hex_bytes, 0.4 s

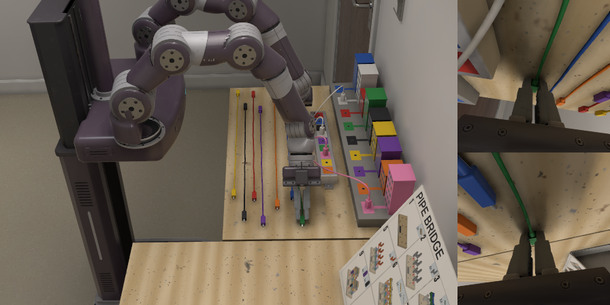R 138 1027 1075, -2 79 -61, 100 -4 -8, 11. L 165 1027 1574, 4 79 61, -100 1 5, 11. Base. Camera 1049, -3 61 79, 100 5 0

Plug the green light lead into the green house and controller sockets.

81D8126936A17FBBD2FFF76B7C66D68CF8B2740FFF800800800
